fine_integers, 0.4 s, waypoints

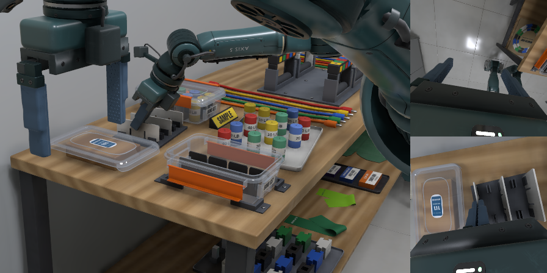R 691 -113 796, 51 6 -86, 12 -99 0, 2. L 397 380 1000, 0 0 -100, 0 -100 0, 110. Base. Camera 3 802 1213, 46 -81 -36, -86 -50 4
69078,-11281,79649,-29927,-1803,-8208,171,39677,38026,100013,-31414,-18,2,11000,0,0,0

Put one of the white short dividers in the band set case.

68052,-11004,86580,-29932,-1788,-8215,0,39650,38022,100034,-31416,-21,-5,11000,22,32,2
